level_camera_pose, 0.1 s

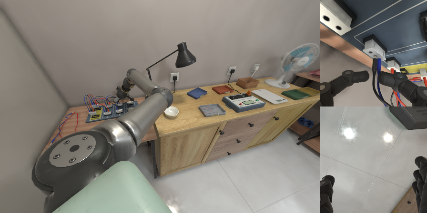R 481 556 -187, 0 100 0, -71 0 71, 126, tips 0 -75 145, 23 74 147, 0 74 147, -23 74 147. L -338 491 705, -58 78 25, -38 1 -92, 12, tips 0 16 129, 23 -102 129, 0 -14 131, -23 -99 132. Base. Head 45 38. Camera 551, 0 62 79, 100 0 0
R620639203500600500429500571126t500500500i500500500m500500500r500500500 L415623426442578525462501408012t500500500i500500500m500500500r500500500 B500500500 E500500

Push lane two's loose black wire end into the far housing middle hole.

L415623426442578525462501408002t500495500i500501501m500506500r500496497
